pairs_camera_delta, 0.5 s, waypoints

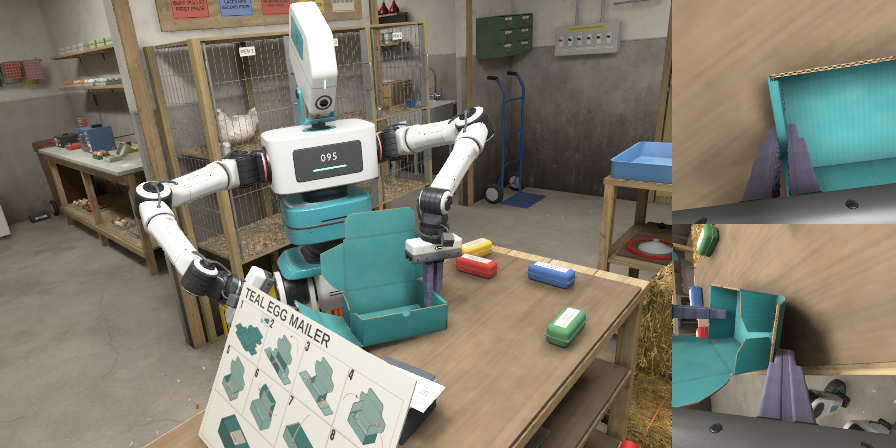R -73 220 1110, 81 42 41, -51 85 11, 0. L 238 192 1207, 3 95 32, -95 13 -28, 8. Base. Camera 671, -10 -93 -34

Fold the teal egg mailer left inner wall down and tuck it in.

R: position x=+65 y=-30 z=+13 rotation rx=+2.4 ry=+2.3 rz=-7.5 grip=+60 | L: position x=-2 y=+1 z=+0 rotation rx=+1.2 ry=+1.2 rz=-3.5 grip=-8 | base forward=+0 left=+0 turn_left=+0.0
